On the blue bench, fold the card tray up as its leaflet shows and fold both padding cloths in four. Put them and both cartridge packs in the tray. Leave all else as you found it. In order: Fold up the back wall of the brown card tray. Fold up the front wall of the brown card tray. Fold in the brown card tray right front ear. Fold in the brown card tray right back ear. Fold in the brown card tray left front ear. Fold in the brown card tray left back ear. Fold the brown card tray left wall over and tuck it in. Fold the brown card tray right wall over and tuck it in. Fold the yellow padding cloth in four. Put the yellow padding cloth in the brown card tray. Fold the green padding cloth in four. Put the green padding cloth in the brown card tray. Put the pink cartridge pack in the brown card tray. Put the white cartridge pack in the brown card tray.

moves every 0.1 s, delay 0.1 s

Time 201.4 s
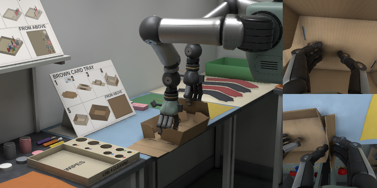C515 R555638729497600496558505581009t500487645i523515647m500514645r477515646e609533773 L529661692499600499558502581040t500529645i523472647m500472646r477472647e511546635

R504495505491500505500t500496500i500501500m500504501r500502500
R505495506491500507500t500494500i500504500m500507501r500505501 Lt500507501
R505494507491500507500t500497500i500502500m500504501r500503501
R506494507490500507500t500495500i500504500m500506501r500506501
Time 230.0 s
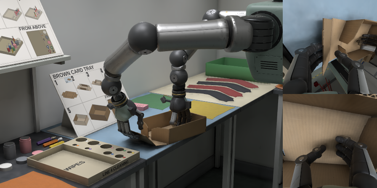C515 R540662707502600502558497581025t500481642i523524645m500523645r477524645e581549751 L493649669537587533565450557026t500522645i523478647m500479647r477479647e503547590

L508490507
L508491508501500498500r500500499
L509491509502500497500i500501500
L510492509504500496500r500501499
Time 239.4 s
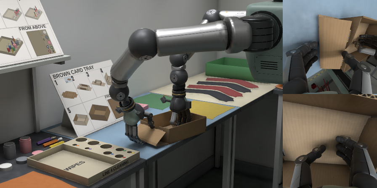C515 R540662708502600502558497581026t500480642i523524645m500524645r477524645e581549751 L501655677541584536563445555066t500542645i523459647m500459647r477458646e503552593

Lt500503500
L501500501t500502500
L501501501501500498500
L502501501503500497500t500500499i500501500m500501500r500501500
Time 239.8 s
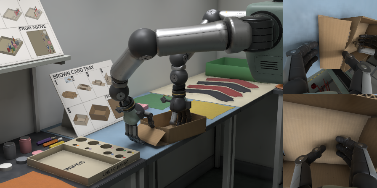C515 R540662708502600502558497581026t500480642i523524645m500524645r477524645e581549751 L502654677541584536563445555067t500543645i523459647m500459647r477458646e502552593

L502501502504500496500
L502502502503500496500t500499500
L501502501503500496500t500497500i500502500m500502500r500502500
L502501501503500496500t500499500i500501500m500501500r500501500
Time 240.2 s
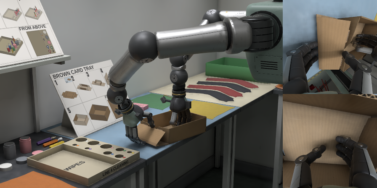C515 R540662708502600502558497581026t500480642i523524645m500524645r477524645e581549751 L502655677546579540560439552066t500543645i523459647m500459647r477459646e503555592

L501501501502500498500
Lt500499500
L502500502m500501500r500501500
L503499502499500501500t500498500r500502500
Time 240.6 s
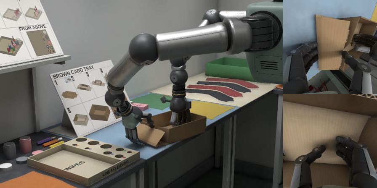C515 R540662708502600502558497581026t500480642i523524645m500524645r477524645e581549751 L502655677548576542558436550065t500542645i523459647m500459647r477459646e503556592

L502498502498500502500t500496500i500502500m500502500
L502498502498500502500t500494500i500503500m500503500r500503500
L502498502498500502500
L502498501498500502500i500504500m500504500r500504500
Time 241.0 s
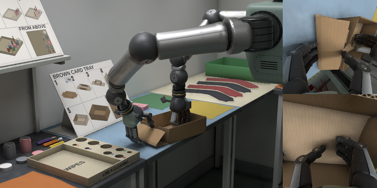C515 R540662708502600502558497581026t500480642i523524645m500524645r477524645e581549751 L502655677547578541559438552063t500541645i523459647m500459647r477460647e503555592

Lt500495500i500505500m500504500
Lm500505500r500504500
Lt500496500i500505500r500505500
hold
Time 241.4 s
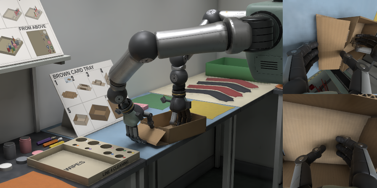C515 R540662708502600502558497581026t500480642i523524645m500524645r477524645e581549751 L502655677545580540560440553058t500537645i523461647m500461647r477461647e503554592

Lt500498500r500503500
Lt500499500i500502500m500502500r500502500
Lt500500499r500501500
L501500501t500500499i500501500m500501500
Lt500501500i500499500m500499500r500499500
L500501500
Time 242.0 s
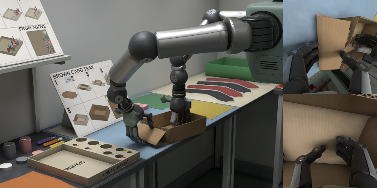C515 R540662708502600502558497581026t500480642i523524645m500524645r477524645e581549751 L502655677545580540560440553057t500536644i523462647m500462647r477462647e503554592

L499501499501500499500
L500500499502500498500t500501500i500499500m500499500r500499500
L500500500502500497500t500502500i500498500m500498500r500498500
L500500500503500497500t500505500i500496500m500496500r500496500
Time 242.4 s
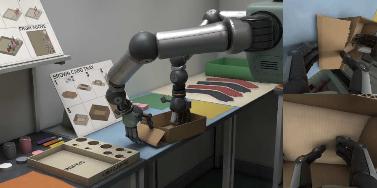C515 R540662708502600502558497581026t500480642i523524645m500524645r477524645e581549751 L502655677547578541559438552058t500537645i523461647m500461647r477461647e503555592

L500500500503500497500t500503501i500499500m500499500r500499500
L500500500503500496500t500507501i500497500m500497500r500497500
L500500501503500497500t500509501i500499500m500499500r500499500
Lt500509500
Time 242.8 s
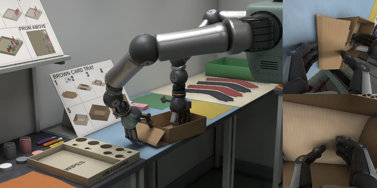C515 R540662708502600502558497581026t500480642i523524645m500524645r477524645e581549751 L501655677551574544555432549063t500540645i523458647m500459647r477459647e503557591

hold
hold
Lt500499500
Lt500497500
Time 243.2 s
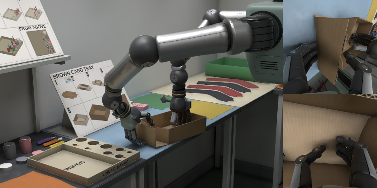C515 R540662708502600502558497581026t500480642i523524645m500524645r477524645e581549751 L501655677552573545555431548072t500548645i523457647m500458647r477458647e503558591

Lt500496500
hold
L501500500500500499500
L501498500i500501500m500501500r500502500
